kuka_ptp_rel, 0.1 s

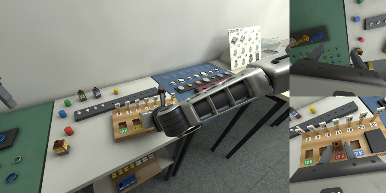R joints 102 25 -120 126 -147 69 106, 446 -39 884, 70 18 -69, 25 -97 1, 40. L joints 132 75 -122 95 -79 98 18, 402 438 1003, 0 0 -100, 0 -100 0, 84. Torso joints 358. Base. Camera 126 -3 1242, 78 -3 -63, -4 -100 0

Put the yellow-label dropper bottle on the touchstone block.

R: PTP_REL {A1 2.76, A2 0.75, A3 1.23, A4 0.90, A5 3.42, A6 -0.22, A7 -1.32}
L: PTP_REL {A1 0.37, A2 0.04, A3 0.33, A4 2.21, A5 0.53, A6 0.25, A7 3.51}
L: GRIP(51.4)
SET_torso({t1 -2.5})
